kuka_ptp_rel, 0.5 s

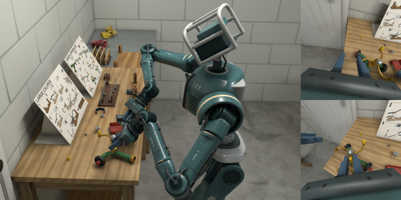R joints 92 38 -107 132 30 -62 -98, 443 -33 176, 66 39 -64, 51 -86 1, 14. L joints 43 39 -47 130 27 -91 -129, 480 137 184, 70 -12 -70, -17 -98 0, 36. Torso joints 439. Base. Camera 375 1345 1111, -4 -86 -51, -100 4 1

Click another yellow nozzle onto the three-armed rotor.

R: PTP_REL {A1 0.00, A2 -0.09, A3 0.01, A4 -0.06, A5 0.04, A6 -0.03, A7 0.00}
R: GRIP(6.8)
L: PTP_REL {A1 -0.04, A2 0.07, A3 0.05, A4 -0.02, A5 0.05, A6 0.09, A7 -0.02}
SET_base({forward -12.8, left 84.6, turn_left -11.61})
